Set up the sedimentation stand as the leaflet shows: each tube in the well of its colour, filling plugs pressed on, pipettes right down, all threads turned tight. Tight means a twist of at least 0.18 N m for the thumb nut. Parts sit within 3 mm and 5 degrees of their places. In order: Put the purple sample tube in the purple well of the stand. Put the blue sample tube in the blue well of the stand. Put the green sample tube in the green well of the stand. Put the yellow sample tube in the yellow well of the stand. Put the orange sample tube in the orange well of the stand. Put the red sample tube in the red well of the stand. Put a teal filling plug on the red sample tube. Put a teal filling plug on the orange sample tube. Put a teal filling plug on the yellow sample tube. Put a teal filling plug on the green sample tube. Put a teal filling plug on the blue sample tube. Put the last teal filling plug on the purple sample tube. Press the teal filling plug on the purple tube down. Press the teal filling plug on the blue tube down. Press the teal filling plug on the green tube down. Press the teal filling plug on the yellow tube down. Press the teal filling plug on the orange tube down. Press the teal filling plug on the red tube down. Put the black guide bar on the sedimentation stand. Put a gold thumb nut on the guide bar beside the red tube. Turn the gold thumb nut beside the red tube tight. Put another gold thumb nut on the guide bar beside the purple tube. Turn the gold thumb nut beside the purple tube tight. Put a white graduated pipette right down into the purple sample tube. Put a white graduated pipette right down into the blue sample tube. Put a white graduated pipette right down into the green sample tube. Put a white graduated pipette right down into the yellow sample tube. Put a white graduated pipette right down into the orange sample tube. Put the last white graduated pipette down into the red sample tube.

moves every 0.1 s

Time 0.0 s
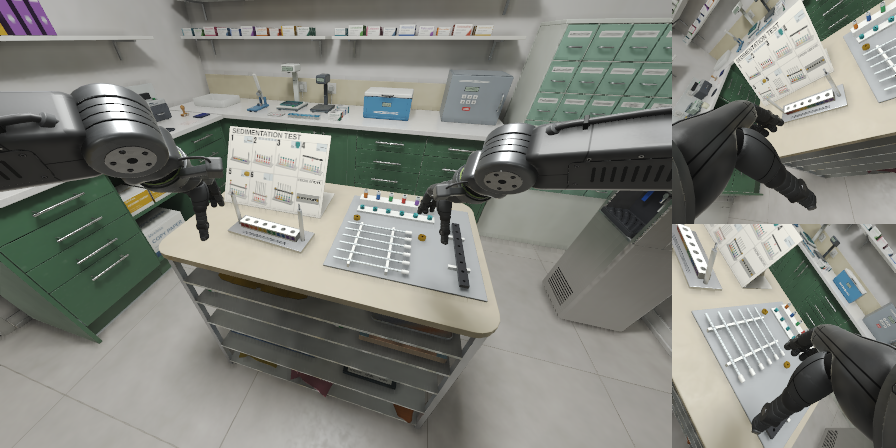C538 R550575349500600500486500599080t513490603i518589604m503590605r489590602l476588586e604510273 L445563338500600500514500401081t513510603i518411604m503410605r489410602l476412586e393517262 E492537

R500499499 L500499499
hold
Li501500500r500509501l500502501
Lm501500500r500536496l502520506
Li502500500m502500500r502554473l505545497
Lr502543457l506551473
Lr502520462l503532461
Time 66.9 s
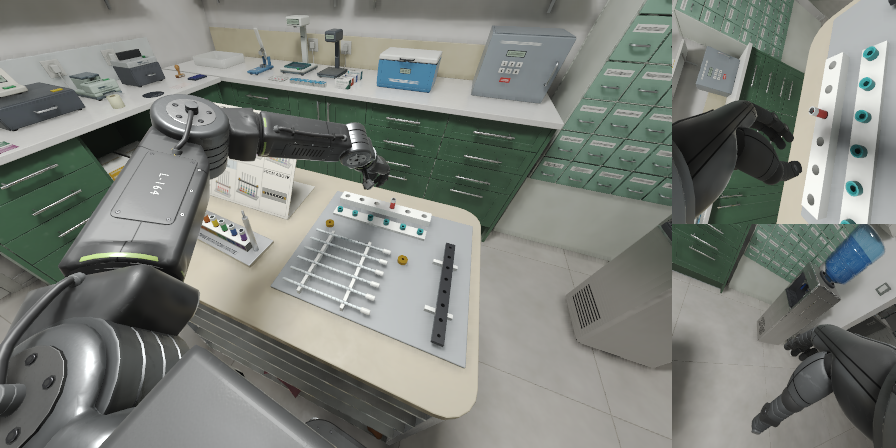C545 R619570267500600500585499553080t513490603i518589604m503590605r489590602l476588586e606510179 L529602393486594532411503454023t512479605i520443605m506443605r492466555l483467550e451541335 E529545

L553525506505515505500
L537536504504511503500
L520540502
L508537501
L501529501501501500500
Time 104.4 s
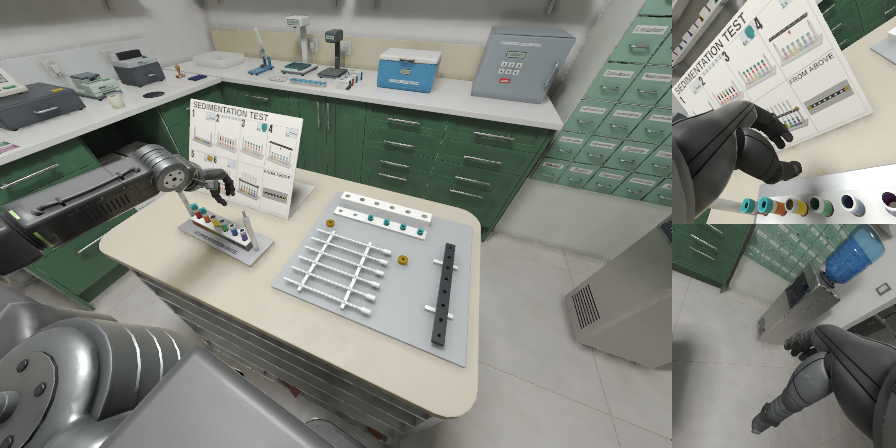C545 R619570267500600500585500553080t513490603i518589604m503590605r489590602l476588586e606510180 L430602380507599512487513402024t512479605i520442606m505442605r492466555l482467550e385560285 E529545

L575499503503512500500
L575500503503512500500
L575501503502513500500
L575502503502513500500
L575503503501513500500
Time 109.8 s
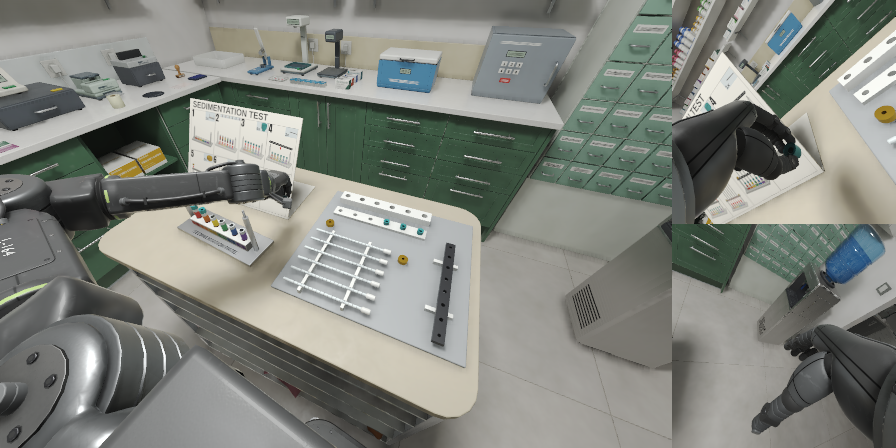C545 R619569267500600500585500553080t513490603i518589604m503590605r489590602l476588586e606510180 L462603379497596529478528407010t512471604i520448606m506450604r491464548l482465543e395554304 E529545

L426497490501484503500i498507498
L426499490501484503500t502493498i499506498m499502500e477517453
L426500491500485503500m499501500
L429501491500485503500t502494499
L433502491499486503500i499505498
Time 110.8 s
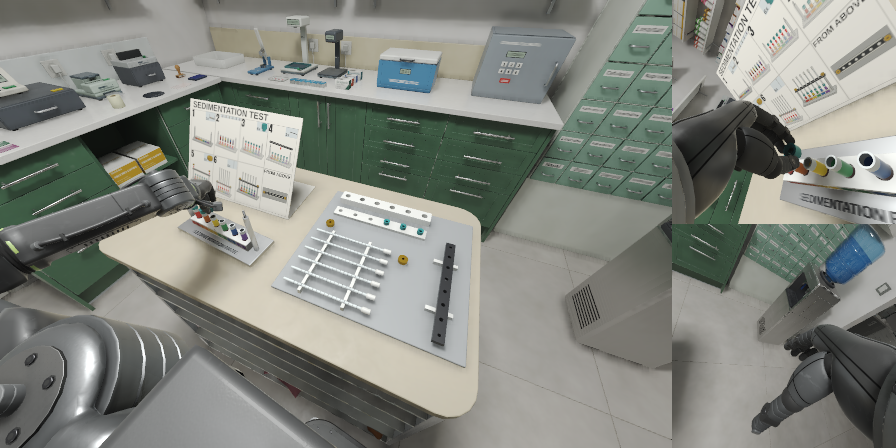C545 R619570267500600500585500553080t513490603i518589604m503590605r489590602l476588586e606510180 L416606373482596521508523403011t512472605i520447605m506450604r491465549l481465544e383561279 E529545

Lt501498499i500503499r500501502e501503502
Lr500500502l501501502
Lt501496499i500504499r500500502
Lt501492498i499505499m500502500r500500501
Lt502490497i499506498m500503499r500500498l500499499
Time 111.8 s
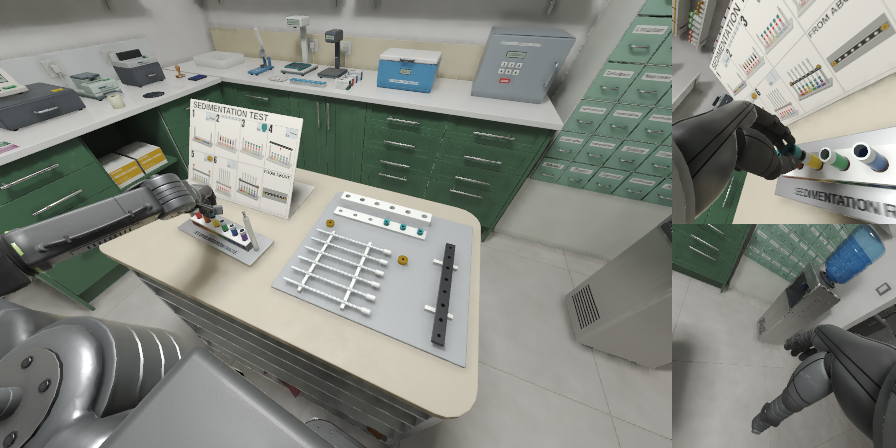C545 R619570267500600500585500553080t513490603i518589604m503590605r489590602l476588586e606510180 L415610373483597519509521403010t513472604i520448605m506450604r492465548l482465544e383562279 E529545

L501503498t501494498
L501502498m500501500
L502501497t501493498
L502501497499500499500t502491498m500502500
L500501499495500495500i499506499m499503499
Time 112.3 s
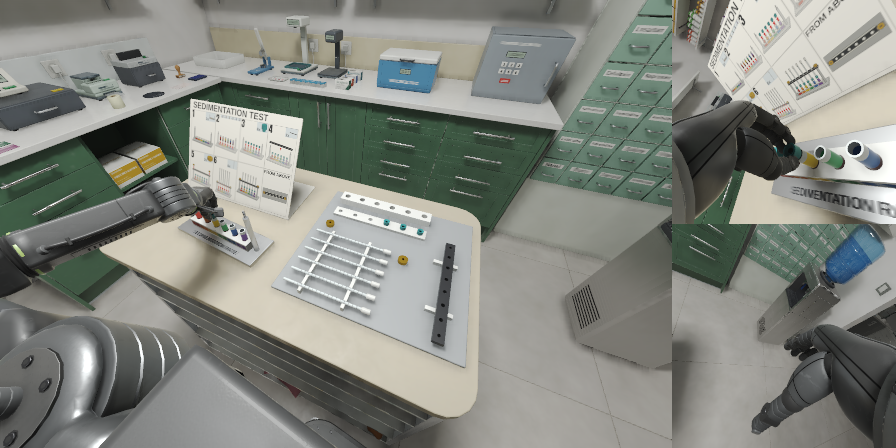C545 R619570267500600500585500553080t513490603i518589604m503590605r489590602l476588586e606510180 L416611372484597519509521403010t512472604i520448605m506450605r492464548l482465544e383562278 E529545

L497501501490500491500r500500499l500500499
L495501503487500487500t502493498m500502499
L495501504486500486500t502495498i499505498m500500499
L497500504490500490500t502497499r500500501l501500501
L499500502494500494500t501497499i499504499m500499500r500501503l501501502
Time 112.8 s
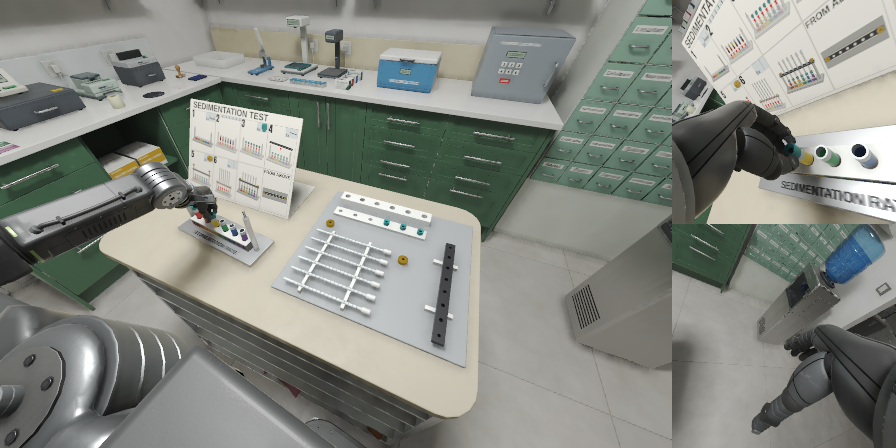C545 R619570267500600500585500553080t513490603i518589604m503590605r489590602l476588586e606510180 L415612373498600504510504401011t513472604i521448605m505450604r492464547l482465543e384561281 E529545

L499499500t501495499l501501503
Lt501492498i498506498m500502500l500500501
Lr500499499
Ll500499499
L500499499
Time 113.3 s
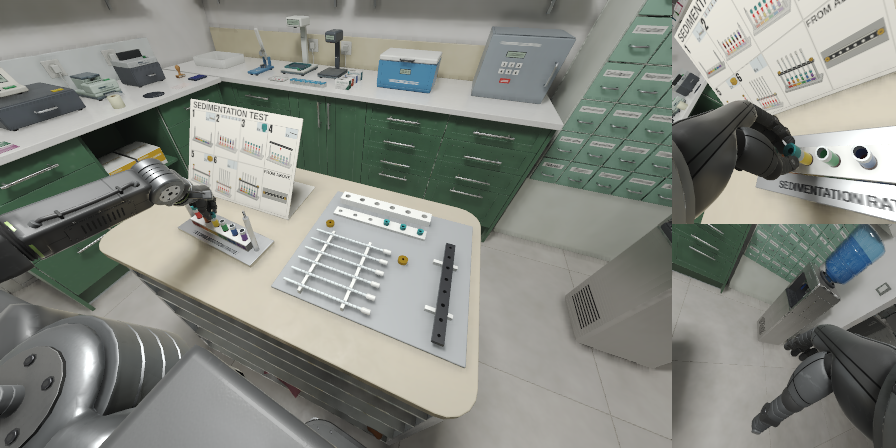C545 R619570267500600500585500553080t513490603i518589604m503590605r489590602l476588586e606510180 L415612373500600502511502401010t512472604i519448605m505450604r492465549l482466545e384561282 E529545

Lt502494499i500505499m500501500
L501499499
hold
Lt501495499m500500499
L501499498t501496499i499504499r500501501l500501501
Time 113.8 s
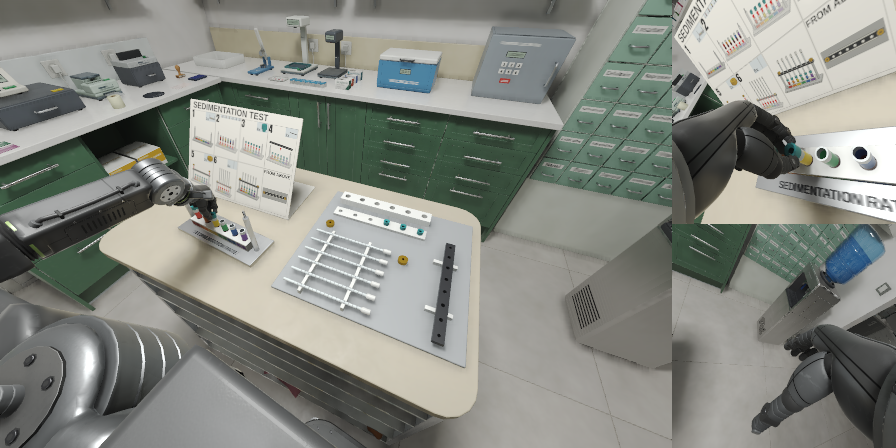C545 R619570267500600500585500553080t513490603i518589604m503590605r489590602l476588586e606510180 L415612373500600502511502401011t513472605i520448606m505450605r492464549l482465544e384560282 E529545

Lt501497499i499503499m500499500r500501502l500501502
Lt501498499
L500499499r500500502l500501502
Lr500500502
Lt501495499i499504499m500501500
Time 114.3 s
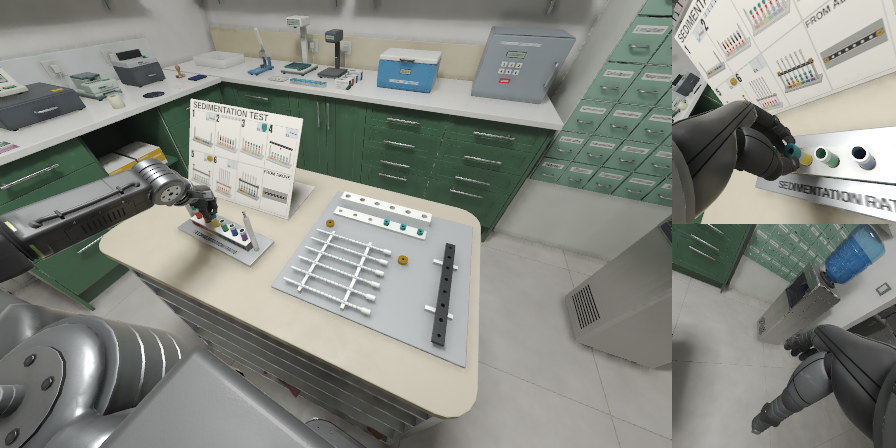C545 R619570267500600500585500553080t513490603i518589604m503590605r489590602l476588586e606510180 L415612373500600502511502401012t512473604i520448606m505449605r492465552l482467547e384560282 E529545

Lt500497500i500502500r500500499
Lt500501500i500499500m500499500l500499499
hold
Lt500502500i500498500m500497500
Lt500503500i500498500m500497500
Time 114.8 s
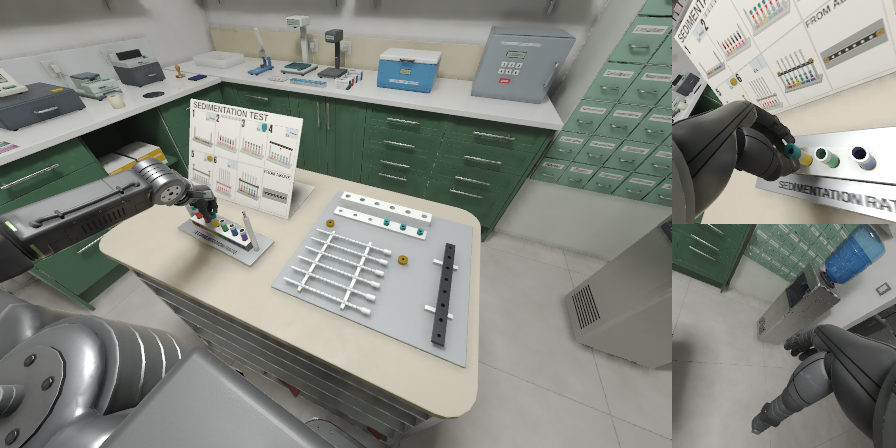C545 R619570267500600500585500553080t513490603i518589604m503590605r489590602l476588586e606510180 L415612373500600502511502401014t512474605i520446606m505448605r492465551l482466546e384560282 E529545

Lt500504500i500496500m500496500
Lt500504500i500496500m500496501r500500502l500501502
Lr500501502l501501502
Lr500501503l501501502
Lm500499500
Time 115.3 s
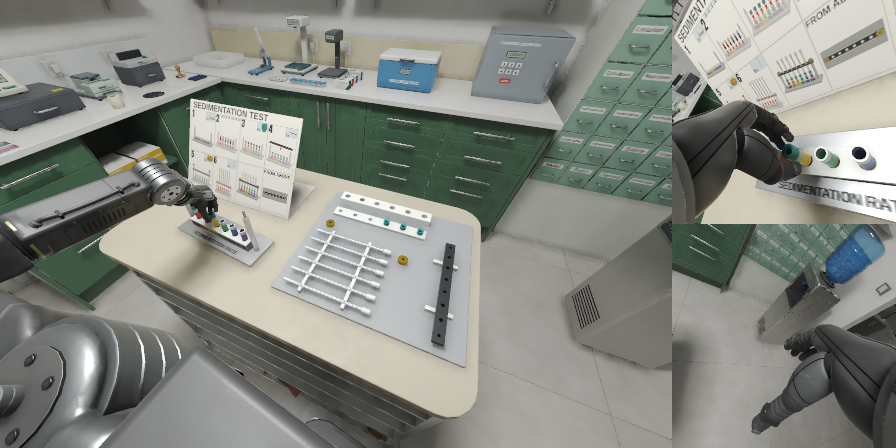C545 R619570267500600500585500553080t513490603i518589604m503590605r489590602l476588586e606510180 L415612373500600502511502401024t512479605i520442606m505443606r492466554l482467548e384560282 E529545

Lt501500500r500500502l500500502
hold
L500495499501500500500
L500488498503500500500
L506480498505501501500
L515474499507503501500
L531476500507506500500e502503505
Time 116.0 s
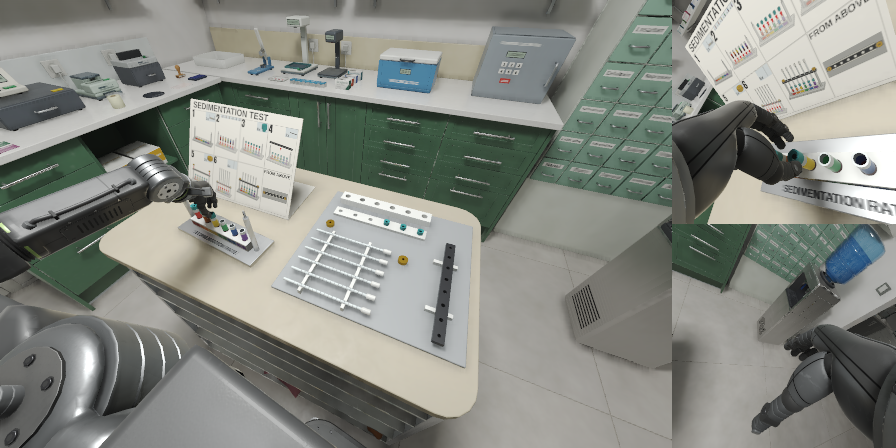C545 R619570267500600500585500553080t513490603i518589604m503590605r489590602l476588586e606510180 L417607373499600506509506401024t513479605i520442606m505443605r492466555l482467550e384561281 E529545

L548482501506509500500
L562490502505512500500
L571495503504513500500
L575498503504514500500
L576499503503515499500
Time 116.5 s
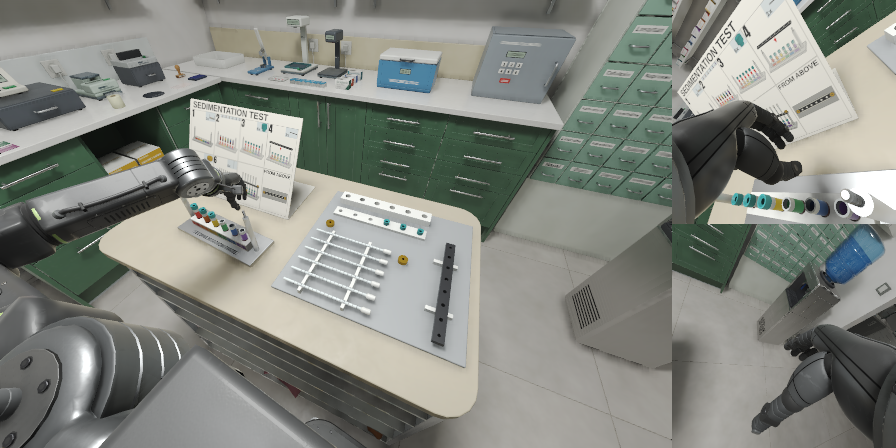C545 R619570267500600500585500553080t513490603i518589604m503590605r489590602l476588586e606510180 L440602375500599513495513401024t513479605i520442606m505443605r492466555l482467550e387558290 E529545

L576501503503515499500
L576502502502516499500
L576503503501517499500
L576505503500517500500
L576507504498518500500e544485547
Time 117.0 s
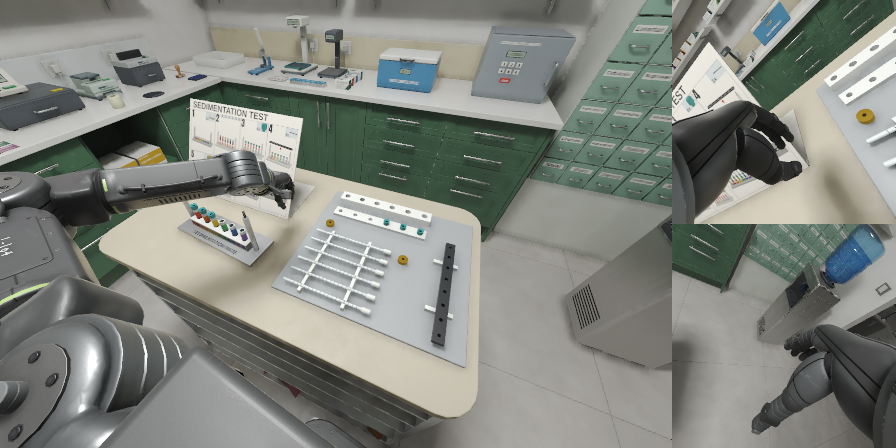C545 R619570267500600500585499553080t513490603i518589604m503590605r489590602l476588586e606510180 L470604377504599515473515405024t513479605i520442606m505443605r492466555l482467550e398553309 E529545

L576509504497518501500e548486546
L575510504496518501500e552487543
L575511504496518501500e557489540
L575511504496518502500e560491536
L576511504496518502500e566493533
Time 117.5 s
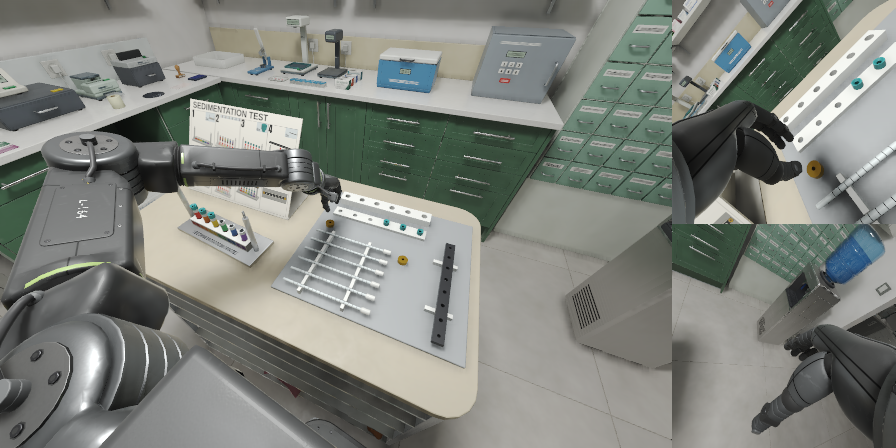C545 R619570267500600500585500553080t513490603i518589604m503590605r489590602l476588586e606510180 L500608379504600508450509414024t513479605i520442606m505443605r492466555l482467550e419548326 E529545

L576511505496518503500
L576511505496518503500
L572515504496517503500
L566520504497515502500
L551527503498512501500
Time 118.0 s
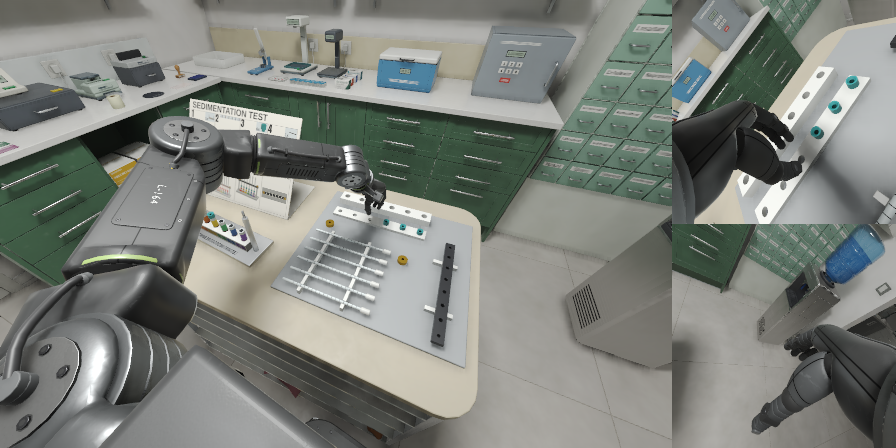C545 R619570267500600500585500553080t513490603i518589604m503590605r489590602l476588586e606510179 L529614380500600501431501428024t513479605i520442606m505443605r492466555l482467550e446548335 E529545

L533532502499508501500e541517503
L517531501
L506525501
L501517500
hold
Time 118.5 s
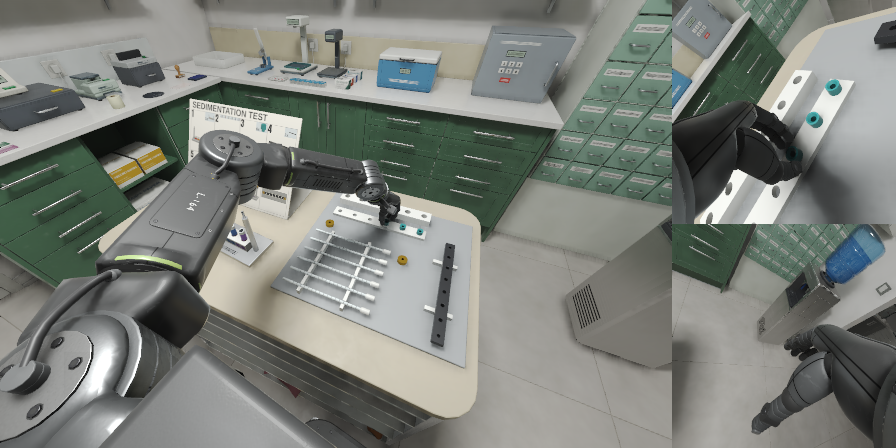C545 R619570267500600500585500553080t513490603i518589604m503590605r489590602l476588586e606510179 L538625381499600500426499433024t513479605i520442606m505443605r492466555l482467550e457554336 E529545

hold
hold
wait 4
L498500500
hold
hold
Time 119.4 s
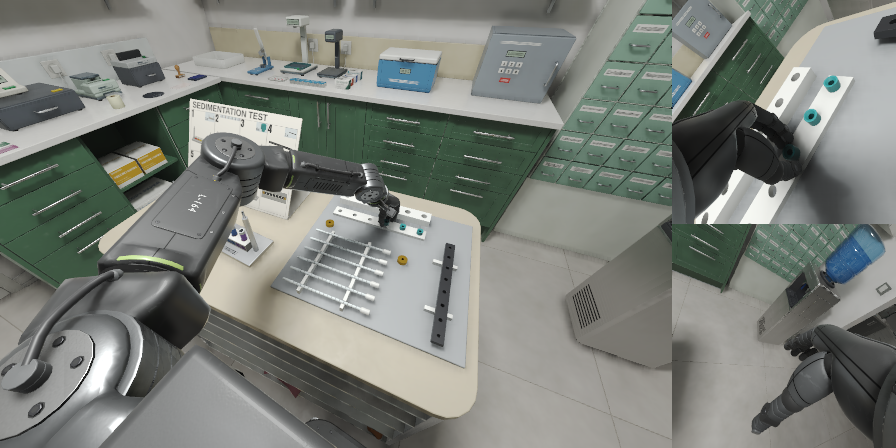C545 R619570267500600500585500553080t513490603i518589604m503590605r489590602l476588586e606510179 L538626381500600500426500433024t513479605i520442606m505443605r492466555l482467550e457555336 E529545

Li500501499
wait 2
L499499499t500499500m500501500
Lt500494500i500504500m500505500
hold
Lt500495500m500505500
Lt500499499i499500500m500501499
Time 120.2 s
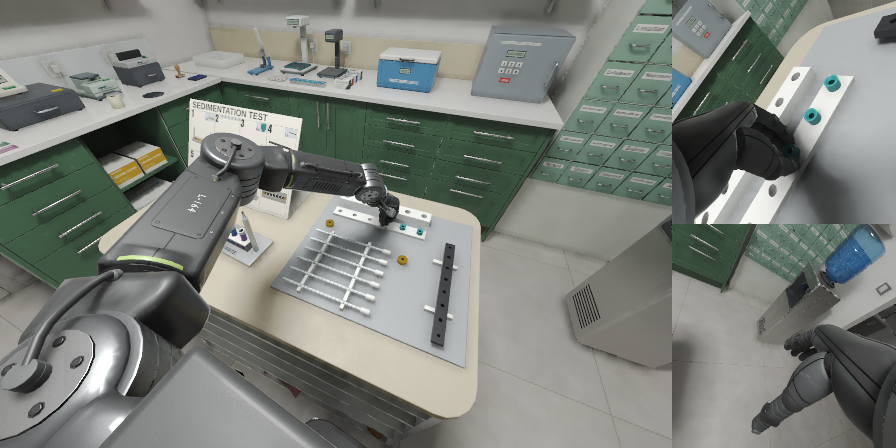C545 R619570267500600500585500553080t513490603i518589604m503590605r489590602l476588586e606510179 L538626381500600500426500433014t513474605i520446605m505447605r492466555l482467550e457555336 E529545

Lt500495499i499502500m500503499l500500499
Lt500492497i499504499m500504498r500500498l501500498
L499494499
L499487499t501493498i500504499r500500497l501500498
L496476499l500500498
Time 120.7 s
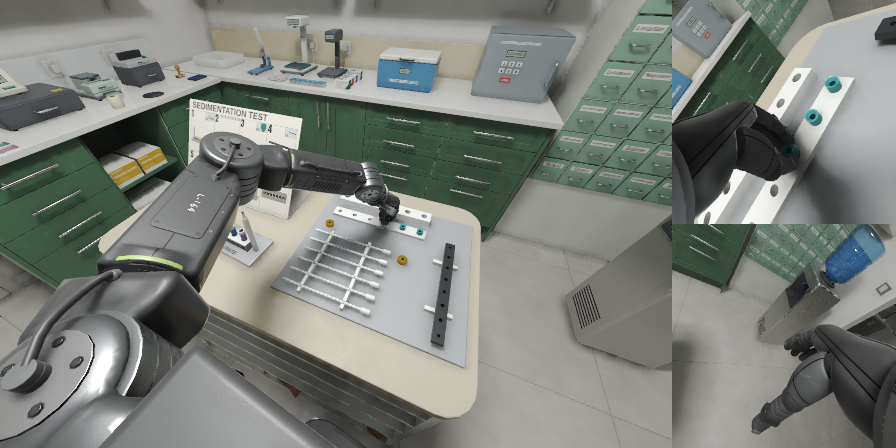C545 R619570267500600500585500553080t513490603i518589604m503590605r489590602l476588586e606510179 L538625381500600500426500433011t513472604i520447605m505449605r492466553l483467548e457554336 E529545

L490467498501499499500t501493498r500500498l500500498
L477462496503495498500i499504499r500500498l500500498
L460462494505491497500t501492498r500500498
L445465493506487497500t501491498i499505499m500504499r500500498l500499498e443482490
L435470491507485497500t501490497i499506498m500505498r500500498e437487485
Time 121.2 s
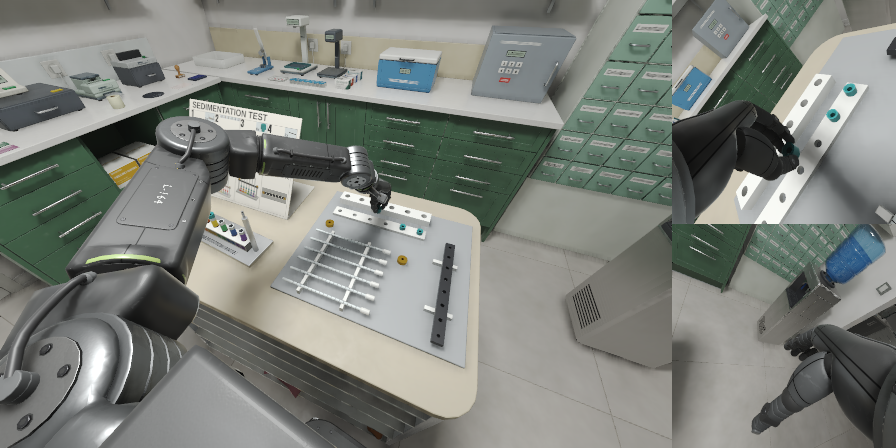C545 R619570267500600500585500553080t513490603i518589604m503590605r489590602l476588586e605510179 L528612380502600505432505427011t513471604i520447605m505449605r492466550l482467545e443547334 E529545

L431473490508484497500e435493480
L429475490509483497500r499499499l500499499e435498475
L429476490509483498500t501490497e437502471
L429477490509483498500e440505467
L429477490508483499500r500499499l500499499
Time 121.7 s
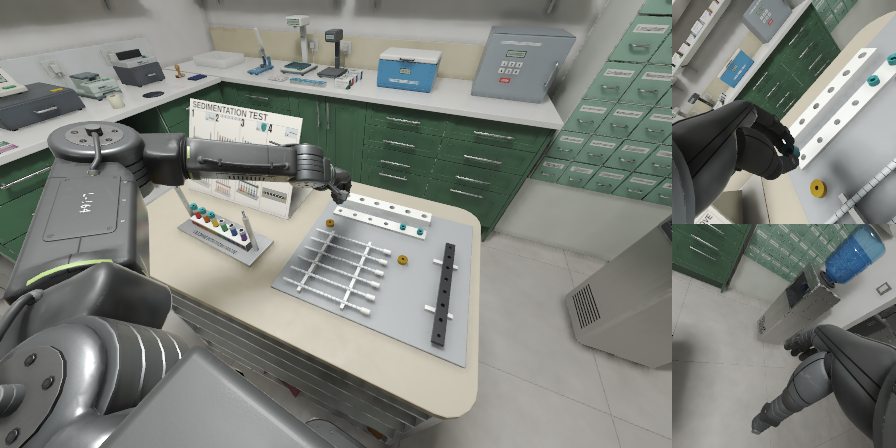C545 R619570267500600500585500553080t513490603i518589604m503590605r489590602l476588586e606510179 L501601377504598518450517415010t513471604i520447605m505449605r491466548l482465544e417546325 E529545

L429478490508482499500
L428479490508482500500
L428481490508482501500
L428484490507482502500
L427487490505482502500
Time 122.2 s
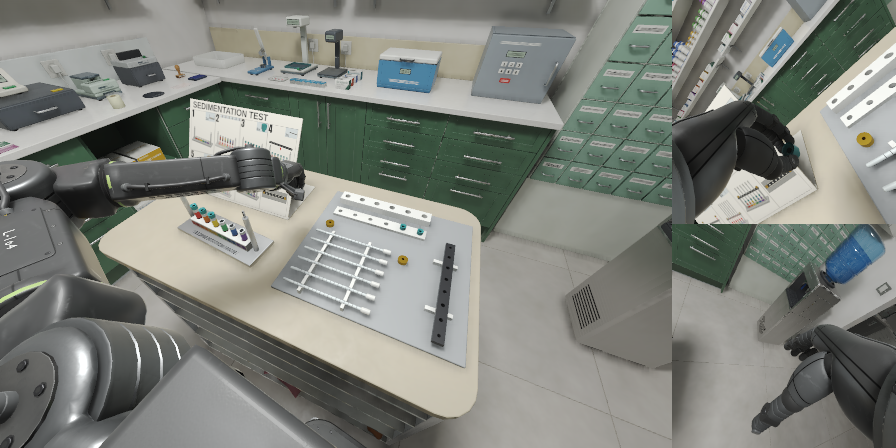C545 R619570267500600500585500553080t513490603i518589604m503590605r489590602l476588586e606510180 L473593374499596529471528408010t513471604i520447605m505450605r492465547l482465543e397552308 E529545

L426493491504482503500
L426498491502483503500e472521451
L426504491501484503500e477524451
L426508491499485503500
L430514491498486503500
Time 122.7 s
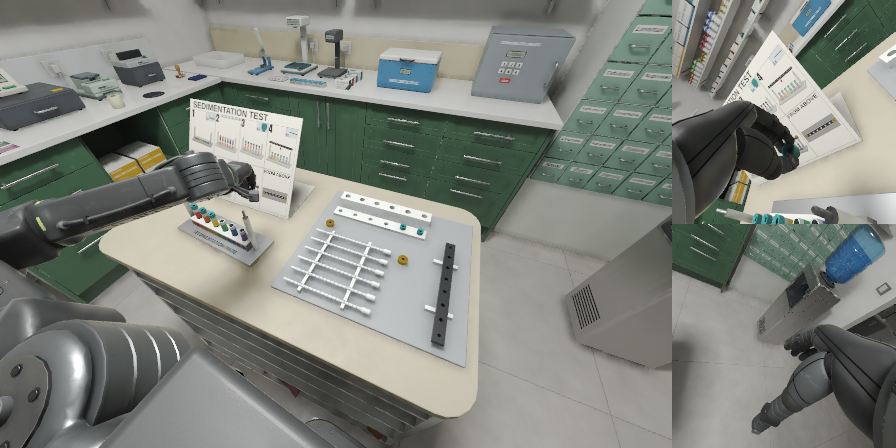C545 R619570267500600500585500553080t513490603i518589604m503590605r489590602l476588586e606510180 L443592371489594531492530405010t513471604i520447605m505449605r492465547l482465543e386560288 E529545

L435521492497488503500
L448528494495490503500
L464534496494493502500
L480533497494496501500
L491528498495498500500
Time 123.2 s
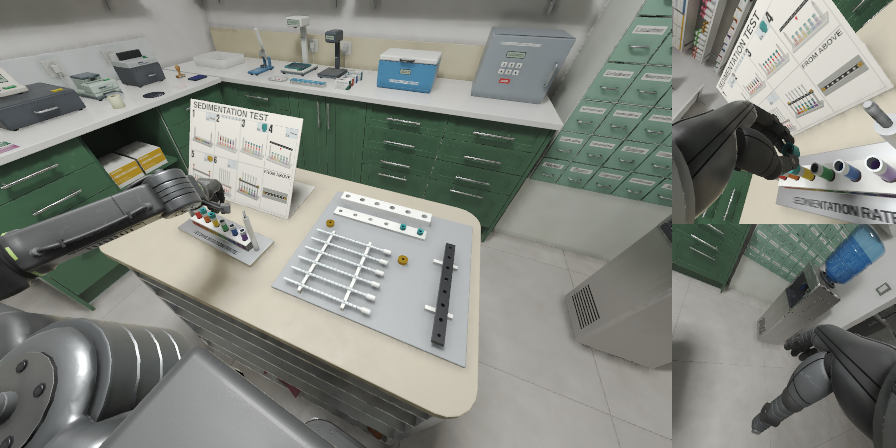C545 R619570267500600500585500553080t513490603i518589604m503590605r489590602l476588586e606510180 L424603369483596523503524403010t513471604i520447605m505449605r492465547l482465543e383563278 E529545

L497518499
hold
hold
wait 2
L500500499
hold
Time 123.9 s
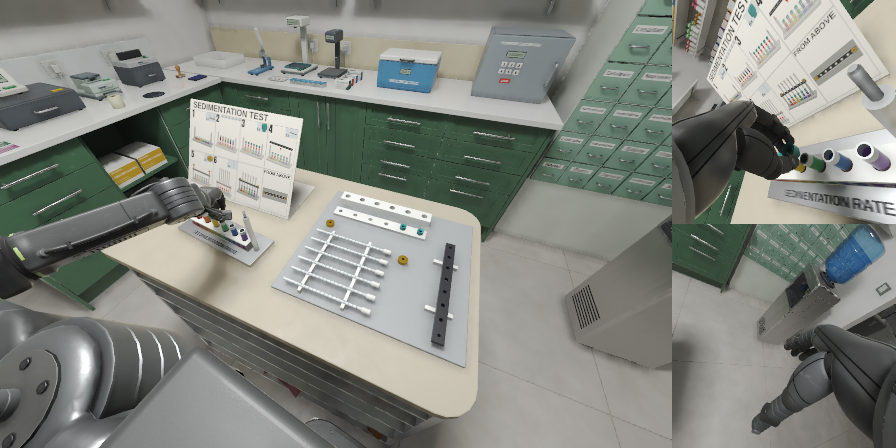C545 R619570267500600500585500553080t513490603i518589604m503590605r489590602l476588586e606510180 L423608369483596521504521402010t513471604i520447605m505449605r492465547l482465543e383563279 E529545

L500502498501500500500
L499506497503501499500e499507493
L499508497503501498500e498507491
L499507497
hold
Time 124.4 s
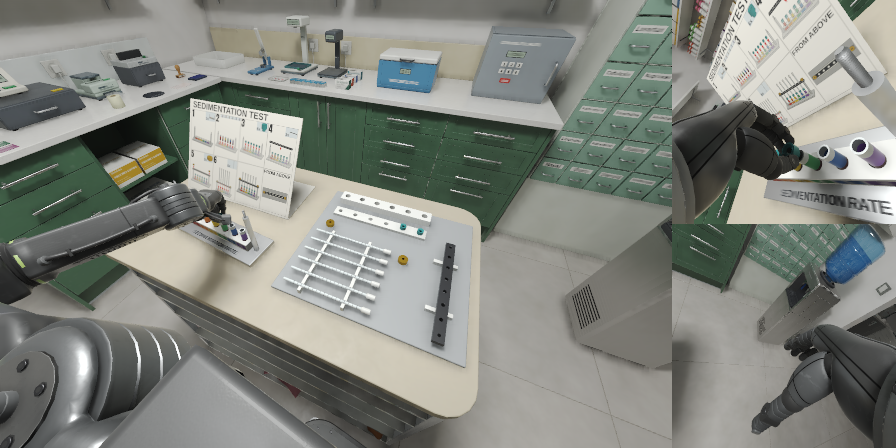C545 R619570267500600500585500553080t513490603i518589604m503590605r489590602l476588586e606510180 L423610368485596523503524403010t513471604i520447605m505449605r492465547l482465543e383564277 E529545

L501502498
L502501497
L502501497
L501501498497500497500
L498501500492500493500
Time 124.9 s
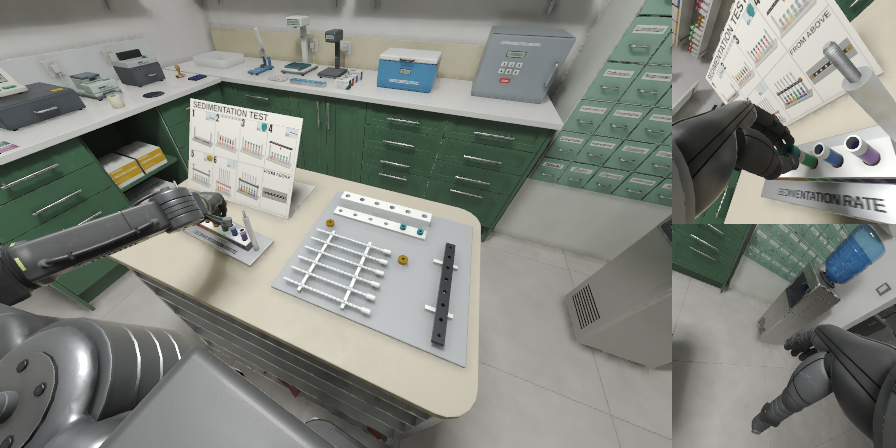C545 R619570267500600500585500553080t513490603i518589604m503590605r489590602l476588586e606510180 L423611368485596523503524403010t513471604i520447605m505449605r492465547l482465543e383564277 E529545

L496501503487500489500
L495501504485500487500
L496501504487500489500
hold
hold
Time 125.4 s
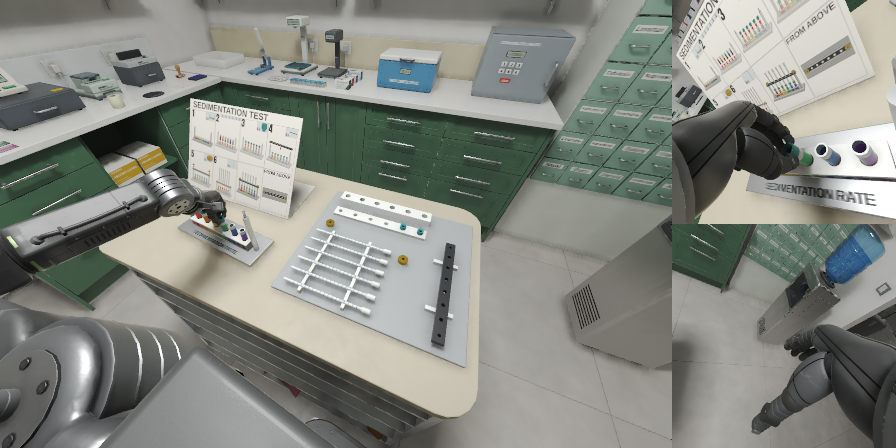C545 R619570267500600500585500553080t513490603i518589604m503590605r489590602l476588586e606510180 L423612369499600506506506400010t513471604i520447605m505449605r492465547l482465543e383562279 E529545

hold
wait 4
L501499499
hold
hold
L501499498
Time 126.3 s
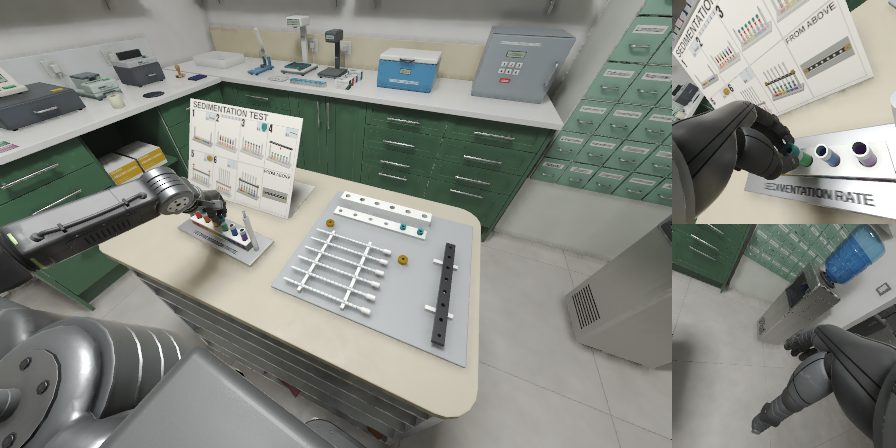C545 R619570267500600500585500553080t513490603i518589604m503590605r489590602l476588586e606510180 L423612369500600505506505400010t513471604i520447605m505449605r492465547l482465543e383562279 E529545

hold
hold
hold
Lt501493498i500504499m500503499r500499500
Lt500498500i500501500m500501500r500499500
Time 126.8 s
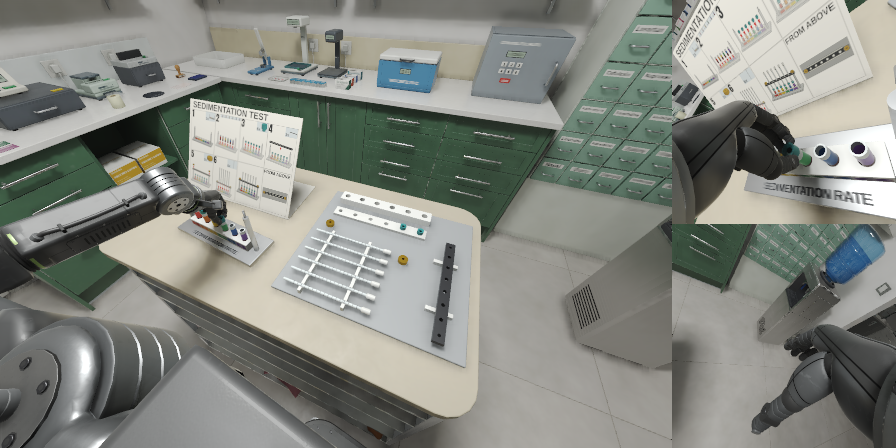C545 R619570267500600500585500553080t513490603i518589604m503590605r489590602l476588586e606510180 L423612369500600505506505400011t513471604i520447605m505449605r492464547l482465543e383562279 E529545

Lt500501500i500499500m500499500r500501500
Lt500501500i499498500m500499500r500501500
Lt500502500i500498500m500498500
Lt500502500i500498500m500497500
Lt500503500i500497500m500496500
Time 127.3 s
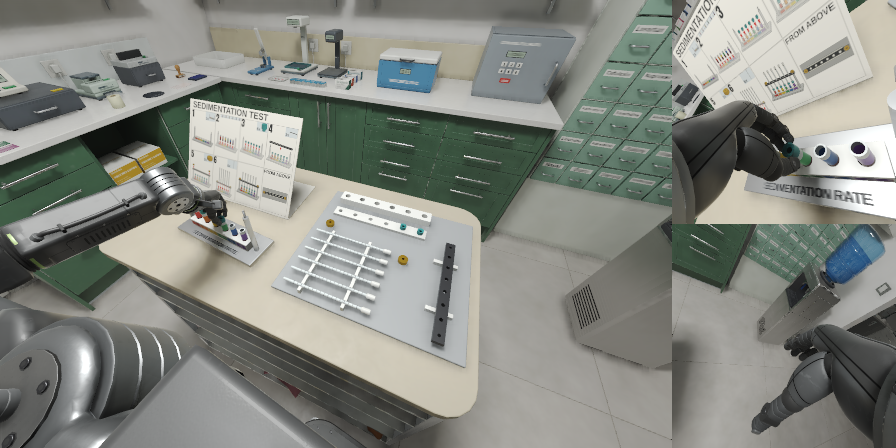C545 R619570267500600500585500553080t513490603i518589604m503590605r489590602l476588586e606510180 L423612369500600505506505400017t513474604i520444605m505446605r492465547l482465543e383562279 E529545

Lt500504500m500496500r500500503l500501503
Lt500504500i500499500r500501503l500501502
Lr500501506l501502505
Lm500499500l500501503
Ll500500503
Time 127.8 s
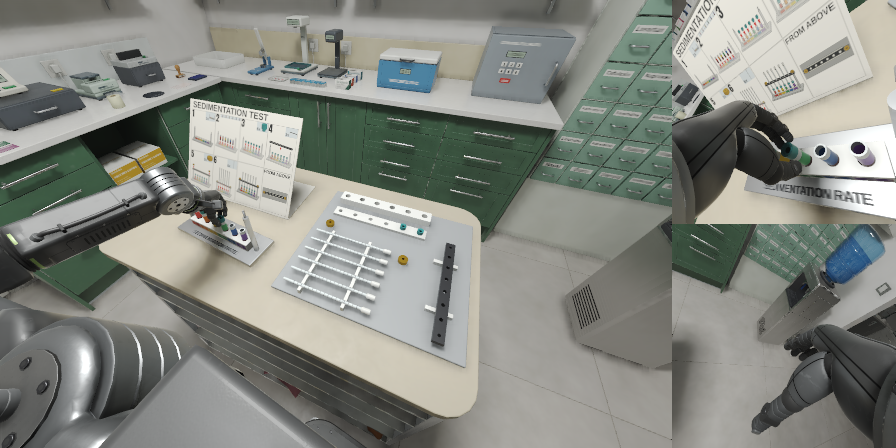C545 R619570267500600500585500553080t513490603i518589604m503590605r489590602l476588586e606510180 L423612369500600505506505400023t513479604i520443605m505443605r492466553l482467548e383562279 E529545

L500498499r500500502l500500501
L500492499502500500500l500500501
L502485499503500500500l500500501
L508477500505501500500r500500501
L518474501507503500500l501501501
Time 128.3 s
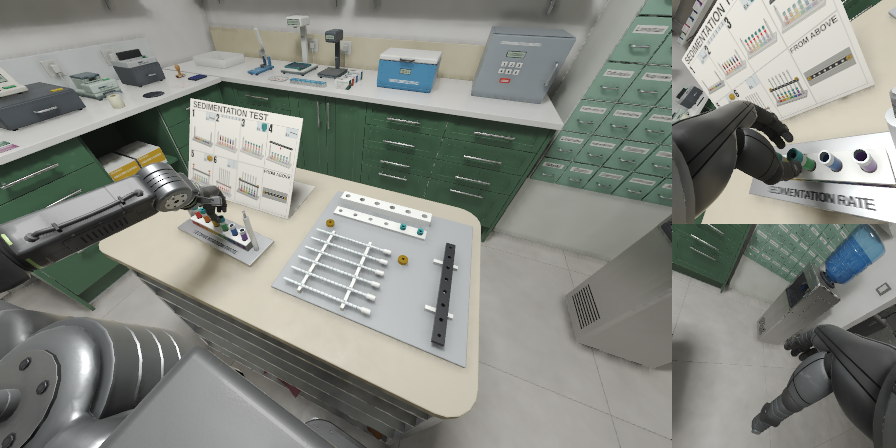C545 R619570267500600500585500553080t513490603i518589604m503590605r489590602l476588586e606510180 L424607369500600509505509401023t513479604i520443605m505443605r492466555l482466549e383562279 E529545

L535477503507507500500
L550484506506509500500e507495525
L562491508505511500500e512490537
L568497509504512500500e516488543
L571499508504513499500
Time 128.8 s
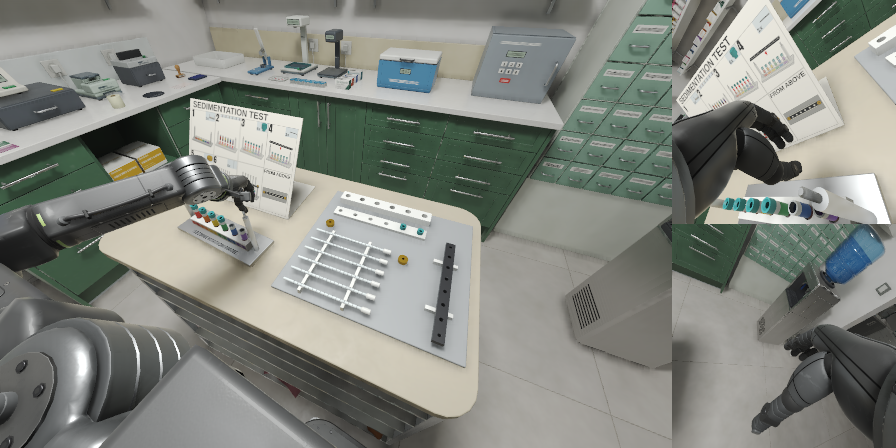C545 R619570267500600500585499553080t513490603i518589604m503590605r489590602l476588586e606510180 L445602372501599516492516402023t513479604i520443605m505442605r492467556l482467550e386559289 E529545

L571500507503514499500
L571501504502515499500
L572503503500516500500
L572504501499517500500
L572506501498517500500
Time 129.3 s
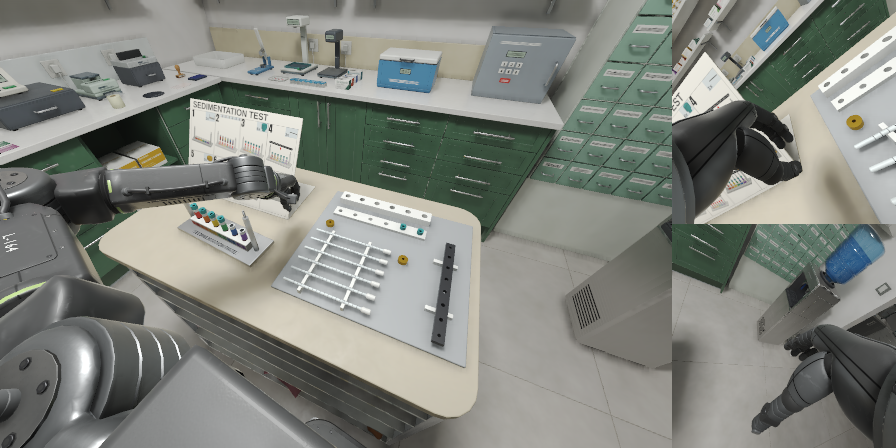C545 R619570267500600500585499553080t513490603i518589604m503590605r489590602l476588586e606510180 L474604375505598517472517406023t513479604i520443605m505442605r492467556l482467550e397552308 E529545

L572507501497517501500e545481544
L572508501496517501500
L571508501496517501500
L571509501496517502500
L572509501496517502500
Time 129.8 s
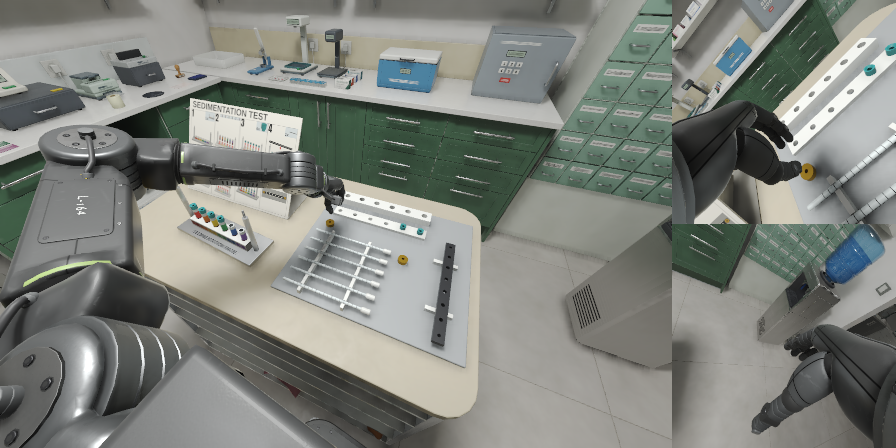C545 R619570267500600500585499553080t513490603i518589604m503590605r489590602l476588586e606510180 L502607375505599510450511414023t513479604i520443605m505442605r492467556l482467550e417546325 E529545

L572509500496517502500e562492528
L572509501496517502500e566493524
L572509501497517502500
L572509501497517503500
L570511501497517503500
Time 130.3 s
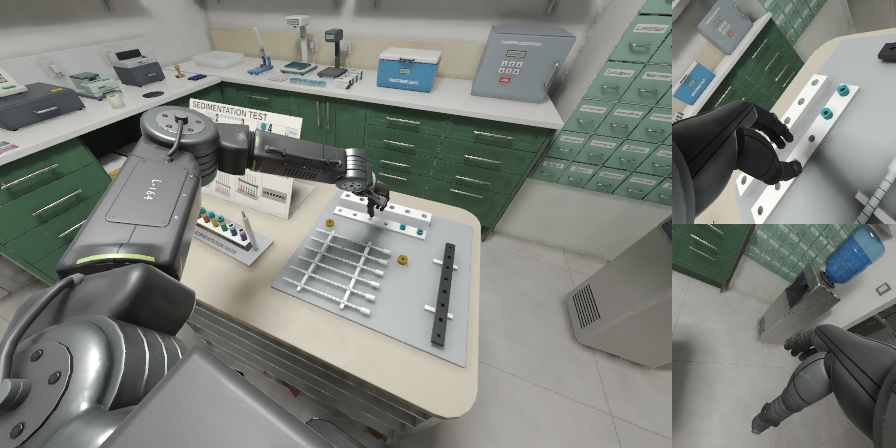C545 R619570267500600500585499553080t513490603i518589604m503590605r489590602l476588586e606510179 L531612376502600503431504428023t513479604i520443605m505442605r492467556l482467550e443544334 E529545

L565516501497516502500
L556523501498514502500
L539529500499510501500
L523531500e531522499
L510527500e518516499
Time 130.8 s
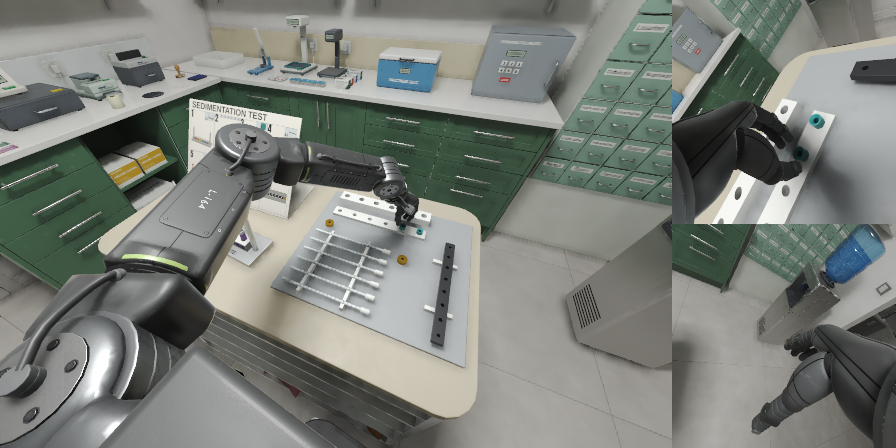C545 R619570267500600500585500553080t513490603i518589604m503590605r489590602l476588586e605510179 L549622376499600500421499439023t513479604i520443605m505442605r492467556l482467550e464551335 E529545

L503521500
hold
R499499499
hold
hold
hold
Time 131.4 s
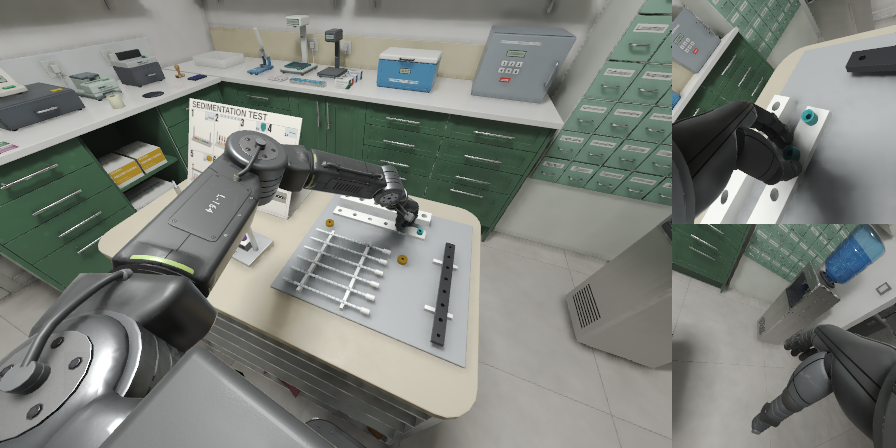C545 R619570267500600500585500553080t513490603i518589604m503590605r489590602l476588586e605510179 L550626376500600500421500439023t513479604i520443605m505442605r492467556l482467550e467554335 E529545

hold
hold
L498500500
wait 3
L498499499t500497500i500503500m500503500
Lt500495500i500504500m500504500
Li500504500m500504500
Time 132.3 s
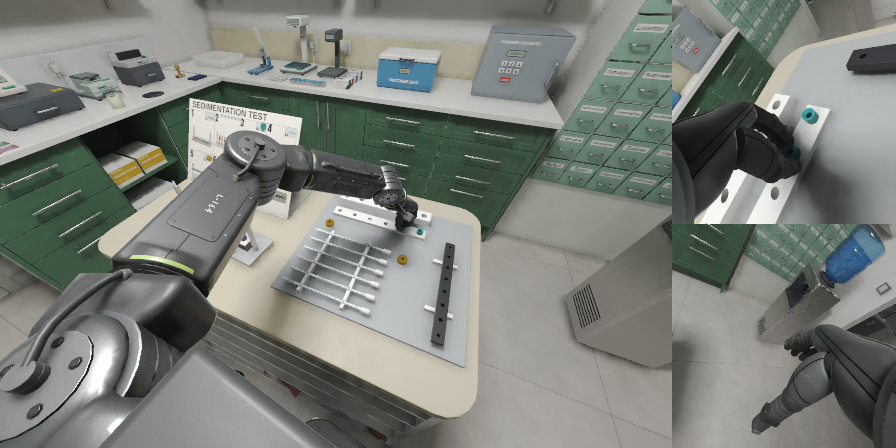C545 R619570267500600500585500553080t513490603i518589604m503590605r489590602l476588586e605510179 L549626376500600500421500439017t513475604i520446605m505445605r492467556l482467550e466554335 E529545

Lt500496500i500504500m500504500
Lt500497499i500502500m500501500
Lt501492498i499504499m500503499r500500498l500499498
L499498499t501494498i499503499m500502499l500500498
L499491499t500496499r500500497l500500498
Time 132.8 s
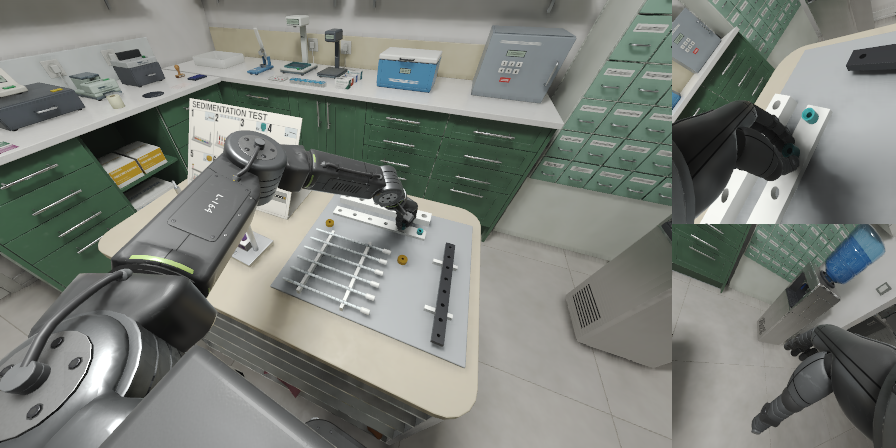C545 R619570267500600500585500553080t513490603i518589604m503590605r489590602l476588586e605510179 L549626376500600500421500439012t513472604i520447605m505448605r492467554l482467548e466554335 E529545

L498482499t500496499l500500498
L493471499500499499500t500495499i500504499r500500498
L484464498501497499500t501493498m500503499r500500498l500500498
L468461496503493498500r500500498l500499498
L452463494505489498500t501493498i499505499r500500498e448472497
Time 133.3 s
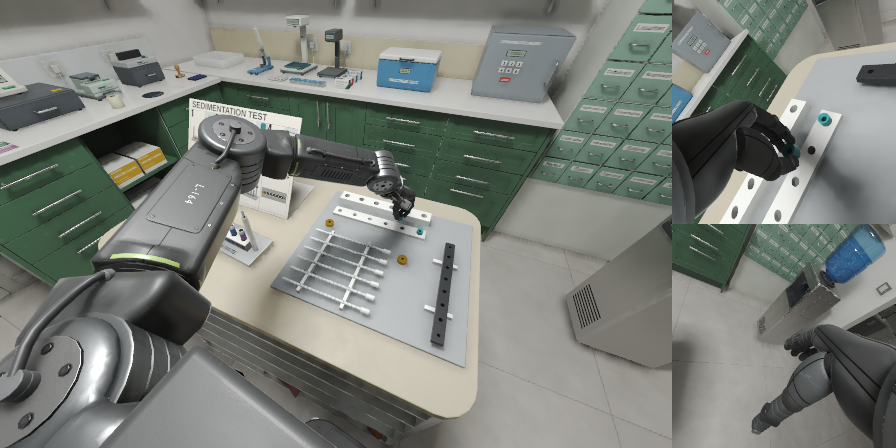C545 R619570267500600500585500553080t513490603i518589604m503590605r489590602l476588586e605510179 L544614375501600502423502436011t512472604i520448605m505449604r492467551l482466545e459548336 E529545

L439467492506486497500t501492498i499506498m500504499r500500498l500499498e439477494
L433471491507484497500t501491498r500499498e433483489
L430474491507483497500t501490497i499506498e432491485
L429475491507483497500t502489496i499506498m499504498l500499499e432495480
L429476491508483497500r500499499
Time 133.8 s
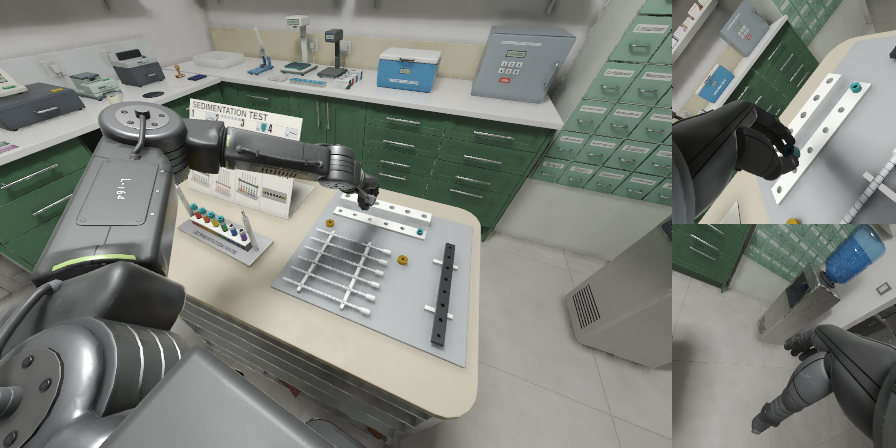C545 R619570267500600500585500553080t513490603i518589604m503590605r489590602l476588586e606510179 L518603373504599513439513422010t512471604i520448605m505449605r492466548l482465543e434541331 E529545

L429476490508483498500
L429476490508483499500
L429476491508483499500
L429477491508483500500t501490497i499507498r499499499
L429478491507482500500
